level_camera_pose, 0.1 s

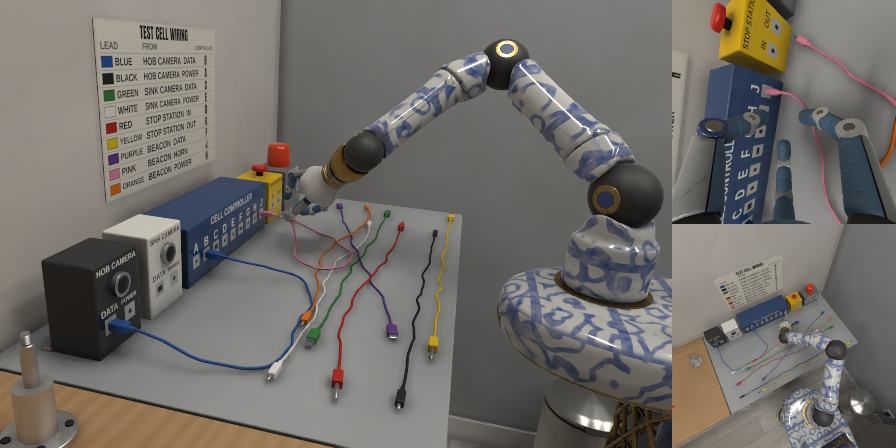R -72 345 1139, -55 63 55, 46 78 -43, 40, tips 0 -28 146, 24 14 147, -24 14 146. Base. Camera 433, 2 32 95, 100 -7 0
R482586535445563555546578457040t500500500i500500500m500500500 B500500500

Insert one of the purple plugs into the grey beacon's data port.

R488587549453564561541576450039t500501500i500499500
